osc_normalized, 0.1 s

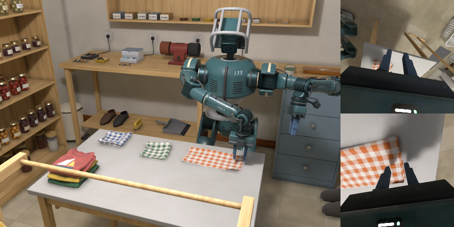R 447 131 838, 1 -4 -100, 1 100 -4, 35. L 409 350 988, 26 -8 -96, 95 19 24, 29. Base. Camera 1782 251 1661, -86 -30 -41, -32 95 -2

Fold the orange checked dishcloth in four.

[0.007, 0.002, -0.031, 0.001, 0.001, 0.018, 0.36, 0.000, 0.000, 0.000, 0.000, 0.000, 0.000, 0.47, 0.000, 0.000, 0.000]
